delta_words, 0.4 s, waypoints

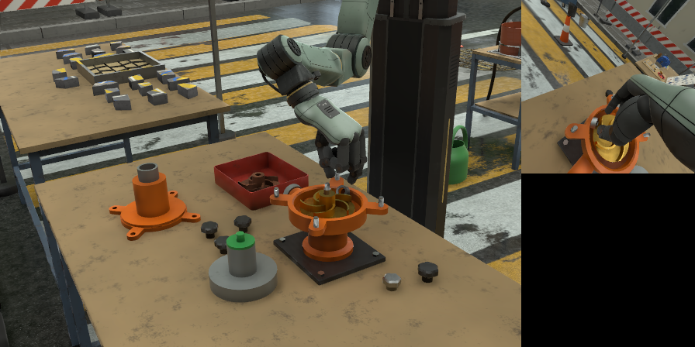R 137 498 1091, 3 100 4, 77 0 -64, 16, tips 20 32 148, 20 81 150, 8 53 90, -13 49 80. Base. Camera 1440, -2 41 91, 100 5 0

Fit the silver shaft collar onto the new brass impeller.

R right 4 down 32 away 5 ccw 1 open 1t500500500i500500500m500500500r500500500
